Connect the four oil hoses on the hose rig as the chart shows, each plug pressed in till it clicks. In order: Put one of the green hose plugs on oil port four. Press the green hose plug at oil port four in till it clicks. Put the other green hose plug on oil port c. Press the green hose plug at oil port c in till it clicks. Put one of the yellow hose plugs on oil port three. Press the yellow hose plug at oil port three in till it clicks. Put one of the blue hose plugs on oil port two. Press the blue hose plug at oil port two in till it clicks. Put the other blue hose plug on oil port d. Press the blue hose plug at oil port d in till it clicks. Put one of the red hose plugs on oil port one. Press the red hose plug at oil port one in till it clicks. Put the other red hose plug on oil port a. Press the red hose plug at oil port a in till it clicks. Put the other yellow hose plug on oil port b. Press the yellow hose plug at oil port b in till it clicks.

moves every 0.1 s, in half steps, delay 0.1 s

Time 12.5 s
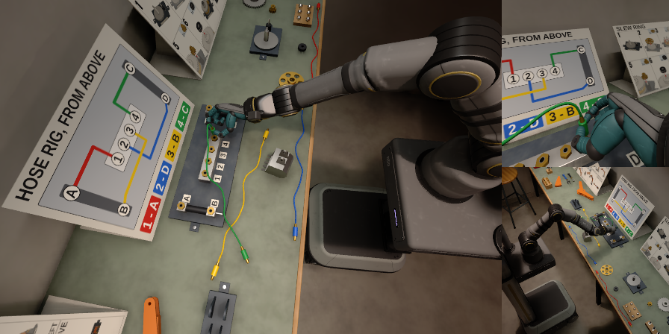C568 R476647337440559447432498574003t516527590i516548592m505537553e575568321

R498514501501500510500
R499510502
hold
hold
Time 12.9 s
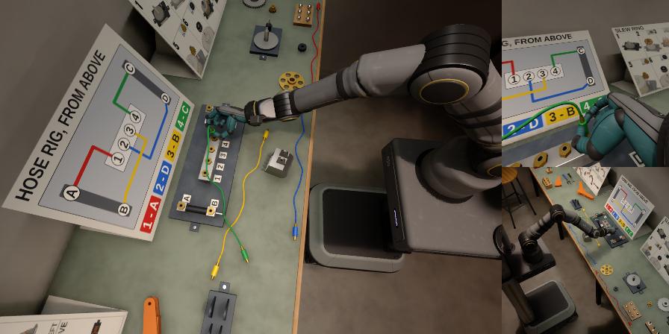C568 R476649337437556447433494574003t516527590i516548592m505537553e573570320

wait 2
R500500500
R500502500
R502504499
R500506500
R500506500
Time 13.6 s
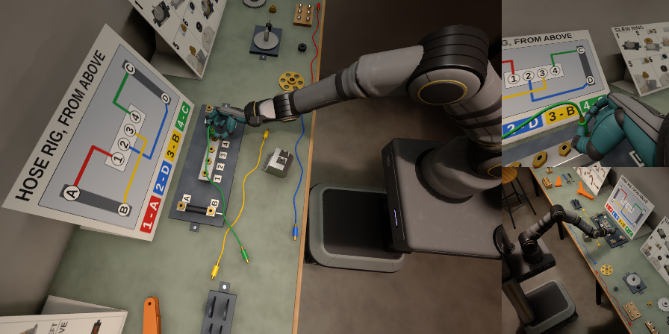C568 R476650337437556447433494574003t516527590i516548592m505537553e572571320

R500506500
R501506502
hold
hold
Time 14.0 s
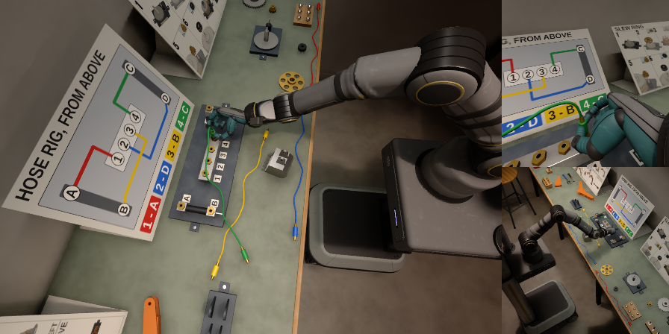C568 R476651337437556447433494574003t516527590i516548592m505537553e572571320

Rt499506498i501493496
Rt499507497i501492495
Rt499508497i502491495
Rt500510496i502490494
